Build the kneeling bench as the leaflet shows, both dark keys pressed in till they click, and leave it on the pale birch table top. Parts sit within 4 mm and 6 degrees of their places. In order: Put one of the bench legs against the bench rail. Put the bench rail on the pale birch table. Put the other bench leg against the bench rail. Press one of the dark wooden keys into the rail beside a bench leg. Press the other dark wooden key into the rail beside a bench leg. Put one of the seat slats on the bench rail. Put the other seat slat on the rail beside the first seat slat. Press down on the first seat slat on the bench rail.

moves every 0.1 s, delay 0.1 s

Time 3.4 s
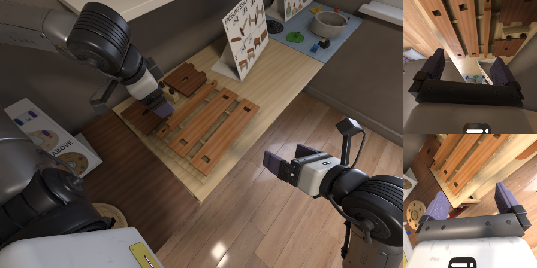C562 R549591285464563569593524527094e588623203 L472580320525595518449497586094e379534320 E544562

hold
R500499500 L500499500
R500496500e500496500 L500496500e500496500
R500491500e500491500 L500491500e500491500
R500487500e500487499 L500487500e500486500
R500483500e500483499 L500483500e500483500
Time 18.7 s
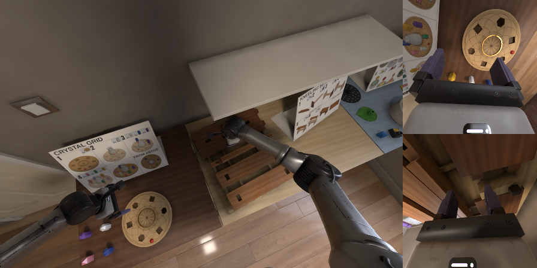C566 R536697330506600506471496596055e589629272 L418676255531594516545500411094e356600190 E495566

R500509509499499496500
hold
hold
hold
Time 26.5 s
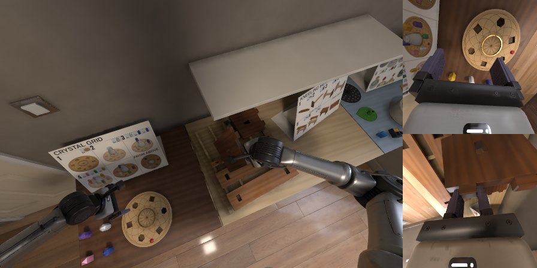C566 R551657297498597525458476588030e625615256 L418676255531594515545500411094e356599190 E495566

R554499487498500493500
R553499488498499493500
R552501488499500493500
R549502489499500494500
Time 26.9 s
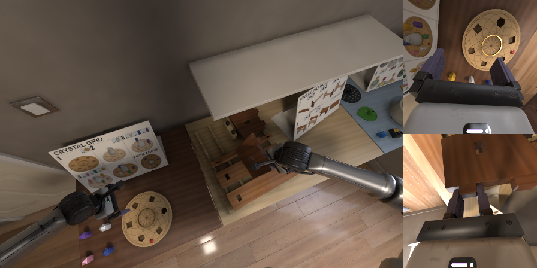C566 R575658292509597522455484588030e640601244 L418676255531594515545500411094e356599190 E495566

R539502491499500495500
R527502495499500496500
R513501498
hold
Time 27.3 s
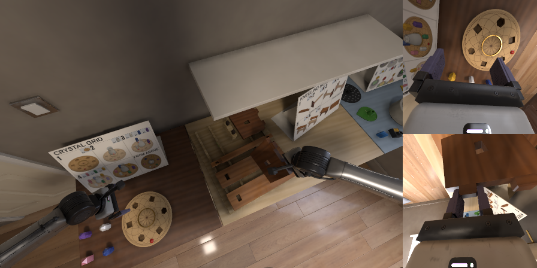C566 R590659288516597520454489588030e647590235 L418676255531594515545500411094e356599190 E495566

R500499500
hold
hold
R500499500501500501500 B501496500
L500500500 B503490500
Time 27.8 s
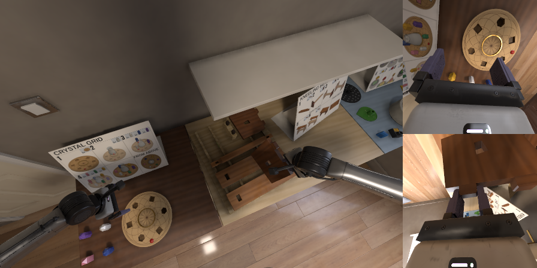C566 R590659288516597520454489588030e647590235 L418676255531594515545500411094e356600190 E495566

B505482500
B507475500
B509468500
B511462500
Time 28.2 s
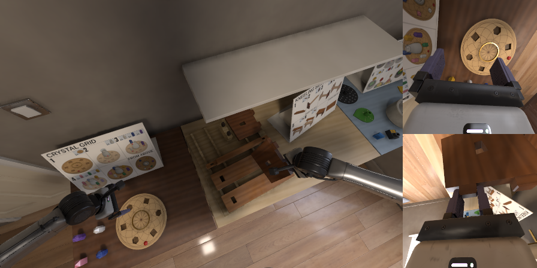C566 R590659288516597521454489588030e646589234 L418676255531594515545500411094e354599190 E495566

B513457501
B514452501
B515447500
B516442500
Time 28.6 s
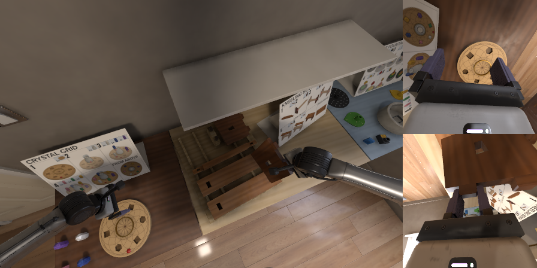C566 R590659288516597521454489588030e644589234 L418676255531594515545500411094e353599189 E495566

B517438501
B518435501
B519434501
B520433500
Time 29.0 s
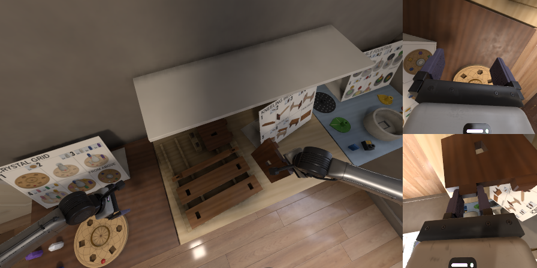C566 R590659288516597521454489588030e644589233 L418676255531594515545500411094e352599189 E495566

B519432500
B518432501
B519433501
B519436501
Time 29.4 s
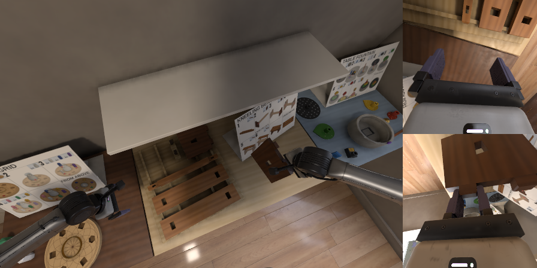C566 R590659288516597520454489588030e644589233 L418676255531594515545500411094e352599189 E495566

B517439500
B516441500
B515445500
B514450501
